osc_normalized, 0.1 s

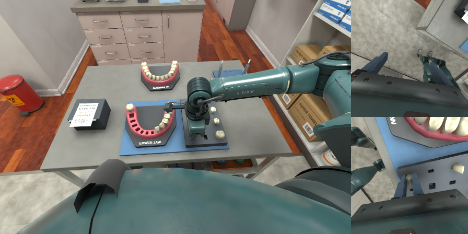R 370 -187 914, 0 0 -100, 96 -28 0, 16. L 366 443 1153, 0 0 -100, 0 -100 0, 110. Base. Head -20 52. Camera 100 -25 1408, 58 -21 -79, -34 -94 0

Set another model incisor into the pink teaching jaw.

[0.003, 0.006, 0.091, -0.006, 0.001, 0.014, 0.99, 0.000, 0.000, 0.000, 0.000, 0.000, 0.000, -1.00, 0.000, 0.000, 0.000, 0.000, 0.000]
